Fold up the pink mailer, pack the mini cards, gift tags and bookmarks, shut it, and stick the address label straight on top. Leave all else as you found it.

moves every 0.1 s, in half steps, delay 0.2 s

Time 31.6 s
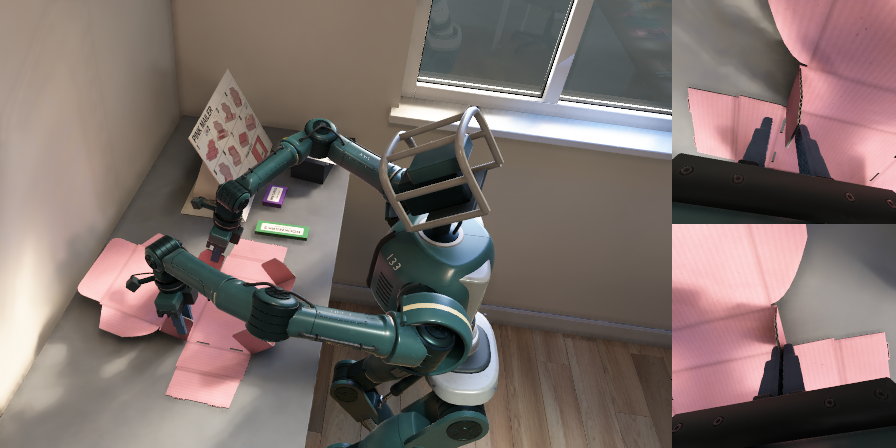C539 R446779547478597504518500598002e508715601 L439777489515599497518500598029e489714445

R516506499506498532500e514490516
R515506499506498530500
R515508499506500530500
R515508499507500527500
R510508499504500518500
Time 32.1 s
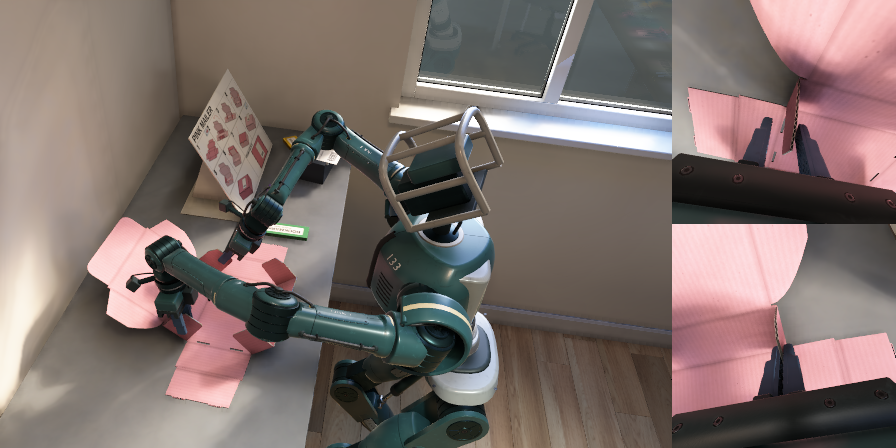C539 R451779547446584509518500598002e512712606 L439777489515599497518500598029e489714445

hold
hold
R500506500501500497500 L500500500500500500470
hold
hold
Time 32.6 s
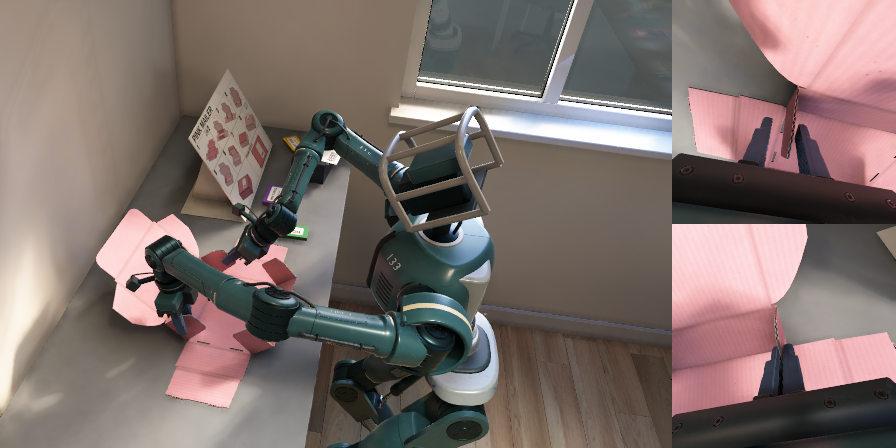C539 R453779546437577511518500598002e513713607 L439777489515599497518500598028e489714445

hold
hold
hold
R501506502502502499514
hold
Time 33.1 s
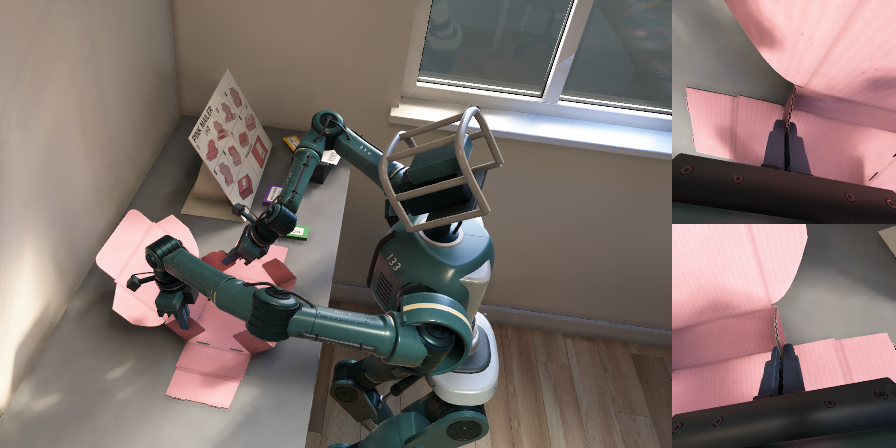C539 R453779546437577511517501599002e513713607 L439777490515599497518500598002e489714445

hold
hold
R503500501499500498514
R527510497498500488500
R550518492498500482509
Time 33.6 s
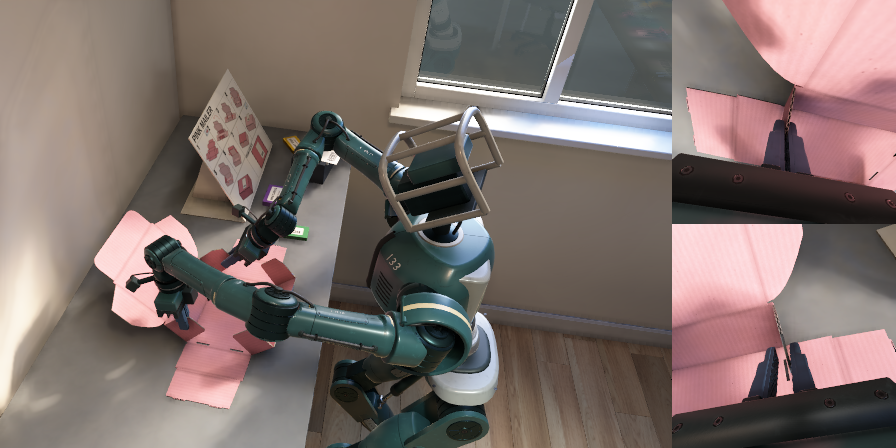C539 R453780546437577512518500598016e512713606 L439777489516599497518500598002e489714446

R564518489499500484500e503494503
R570512489499500490500e505490503
R570506489499500496500
R566508489499500498500
R544520494
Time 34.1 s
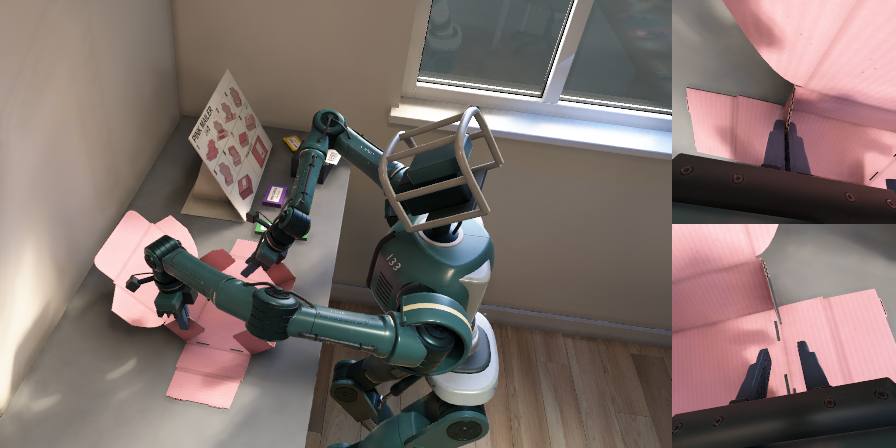C539 R468783544446584510518500598034e513712607 L439777489516599497518500598002e489714446

R520532497 L500502500501500504500
R494530500 L504504499503500514500
R475518502 L508506497504500526500
R468510504 L511510496506500532500e520460441
R466512507 L511512496505500534500e523462444
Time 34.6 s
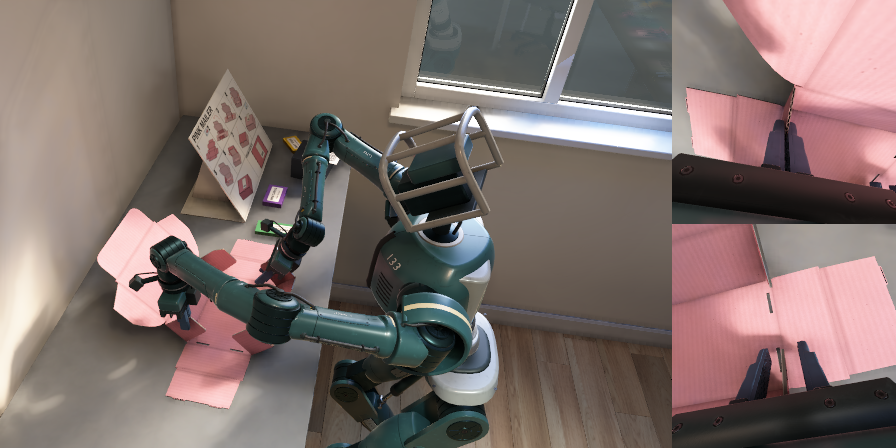C539 R476788542447584510518500598034e512715607 L439777489512599497518500598002e490713443

R466514507 L514514497505500534500e523470450
R469516508 L513516496505500534500
R471518508e496502495 L511520496505500534500
R473518507e494504494 L511522496506502532500e515492468
R475520506 L511524496506502530500e508510466
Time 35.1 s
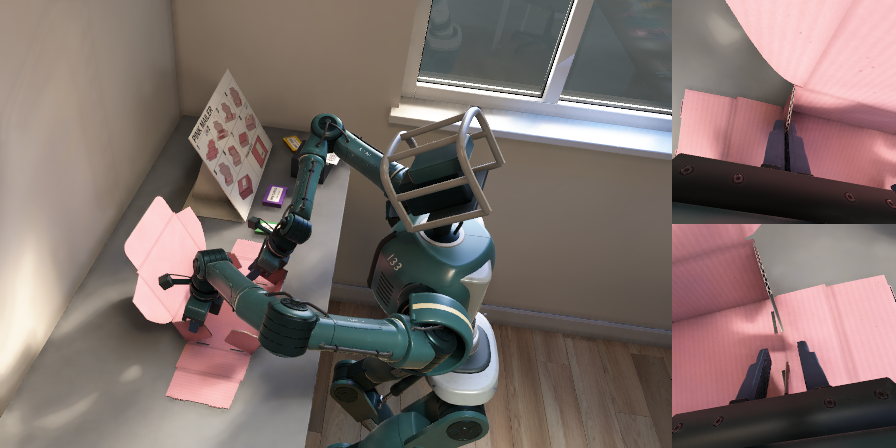C539 R467788544448585509518500598034e512715607 L444778488474596504517501599002e496703428

R474520504 L511526496504500530500e503522470
R477520506 L509530497504500530500e499530473
R478520505 L508530497504502526500e496530482
L504526499503502514500
R492514503
